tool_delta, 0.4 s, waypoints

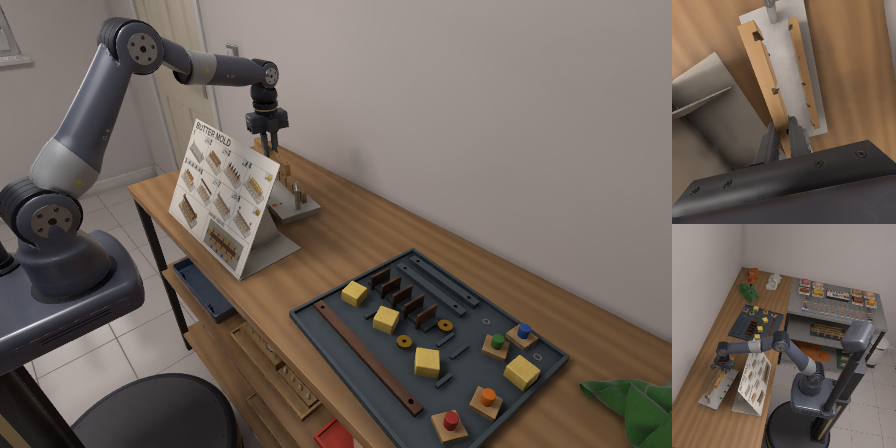R -197 474 1065, 0 100 0, 86 0 52, 16. Base. Camera 649, 0 57 82, 100 0 0

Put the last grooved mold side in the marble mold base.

R499500500500500500493 B500523500
